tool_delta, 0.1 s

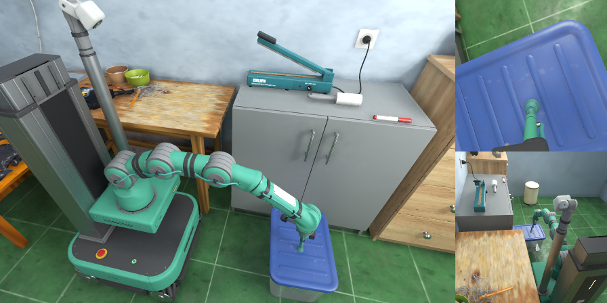R 340 1068 537, 13 99 10, -34 14 -93, 0. Camera 1321, 0 65 76, 100 0 0

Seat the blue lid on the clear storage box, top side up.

R501501515500500500500
